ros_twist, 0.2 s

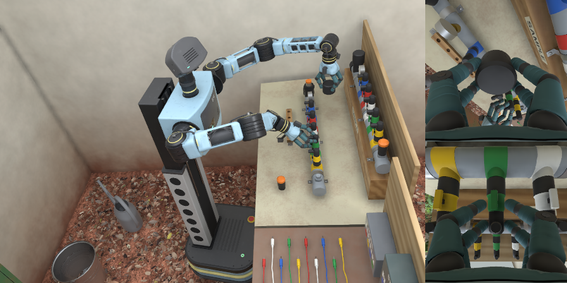R 504 133 146, 76 12 -64, -16 99 0, 25, tips 18 -21 130, 19 20 130, -19 21 130, -19 -20 130. L 565 377 271, 0 0 -100, 91 -42 0, 40, tips 19 28 130, 19 -28 131, -19 -28 131, -19 28 131. Base. Camera 657 -1132 1380, -33 66 -67, 94 27 -20

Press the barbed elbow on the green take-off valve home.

right_twist: {linear: {x: 0.004, y: 0.001, z: -0.003}, angular: {x: 0.00, y: 0.00, z: 0.00}}
right_gripper: {position: 0.029}
right_thumb: {thumb_x: 0.000, thumb_y: 0.000, thumb_z: 0.000}
right_index: {index_x: 0.000, index_y: 0.000, index_z: 0.000}
right_middle: {middle_x: 0.000, middle_y: 0.002, middle_z: 0.004}
right_ring: {ring_x: 0.000, ring_y: 0.007, ring_z: -0.004}
left_twist: {linear: {x: 0.005, y: 0.001, z: -0.003}, angular: {x: 0.00, y: 0.00, z: 0.00}}
left_gripper: {position: 0.025}
left_thumb: {thumb_x: 0.000, thumb_y: 0.000, thumb_z: 0.000}
left_index: {index_x: 0.000, index_y: 0.000, index_z: 0.000}
left_middle: {middle_x: 0.000, middle_y: 0.000, middle_z: 0.000}
left_ring: {ring_x: 0.000, ring_y: -0.002, ring_z: -0.007}
cmd_vel: {linear: {x: 0.000, y: 0.000}, angular: {z: 0.00}}
